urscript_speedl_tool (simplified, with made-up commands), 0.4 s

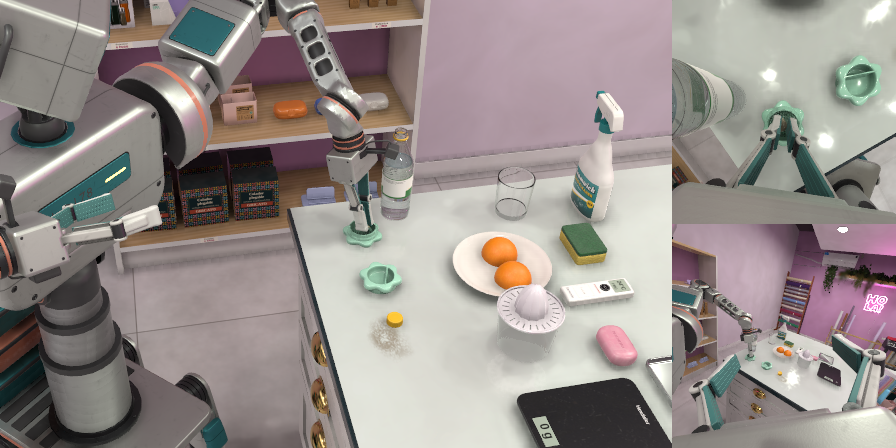R -259 770 975, 79 7 61, 58 -42 -70, 144. L 85 1175 1458, 19 97 -11, -49 0 -87, 11. Camera 1216, 1 63 78, 100 -2 0

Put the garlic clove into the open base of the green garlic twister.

right: speedl(in_tool([0.000, 0.000, 0.000, 0.00, 0.00, 0.00]), a=5)
right: rq_move(0)
left: speedl(in_tool([-0.004, 0.000, 0.013, 0.00, 0.00, 0.00]), a=5)
left: rq_move(231)
